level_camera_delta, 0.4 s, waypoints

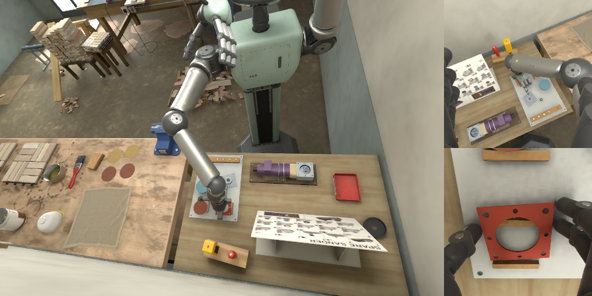R -229 1069 278, -12 99 2, 4 -2 100, 77, tips 0 -49 145, 23 47 147, 0 46 146, -23 102 129. L -124 380 507, -35 61 -71, -83 15 53, 126, tips 0 76 145, 23 -74 147, 0 -74 147, -23 -74 147. Base. Camera 1087, -18 85 49, 98 21 0

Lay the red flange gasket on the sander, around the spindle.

R500501500500500499499t500499500i500493500m500499500r500500500 L501500500 B500500500
